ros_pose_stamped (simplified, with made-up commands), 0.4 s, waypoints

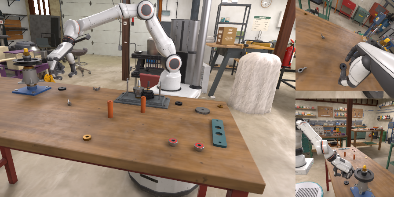R 578 -396 54, 0 15 -99, 100 -5 -1, 24, tips 23 35 154, 24 98 156, 9 62 105, -14 57 94, -30 55 85. Base. Camera 1264 429 334, -84 -41 -35, -46 89 5
pose: {position: {x: 0.5784, y: -0.3958, z: 0.0540}, orientation: {x: -0.721, y: -0.689, z: -0.051, w: 0.054}}
gripper: {position: 0.0240}
thumb: {thumb_x: 0.0232, thumb_y: 0.0350, thumb_z: 0.1541}
index: {index_x: 0.0236, index_y: 0.0984, index_z: 0.1562}
middle: {middle_x: 0.0092, middle_y: 0.0623, middle_z: 0.1051}
ring: {ring_x: -0.0143, ring_y: 0.0572, ring_z: 0.0938}
little: {little_x: -0.0299, little_y: 0.0550, little_z: 0.0847}
base: {forward: 0.0000, left: 0.0000, turn_left: 0.000}

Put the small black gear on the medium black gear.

pose: {position: {x: 0.5808, y: -0.4042, z: 0.0430}, orientation: {x: -0.736, y: -0.674, z: -0.049, w: 0.045}}
gripper: {position: 0.0241}
thumb: {thumb_x: 0.0232, thumb_y: 0.0349, thumb_z: 0.1541}
index: {index_x: 0.0234, index_y: 0.0983, index_z: 0.1566}
middle: {middle_x: 0.0092, middle_y: 0.0624, middle_z: 0.1053}
ring: {ring_x: -0.0144, ring_y: 0.0572, ring_z: 0.0942}
little: {little_x: -0.0295, little_y: 0.0550, little_z: 0.0847}
base: {forward: 0.0001, left: -0.0001, turn_left: 0.000}
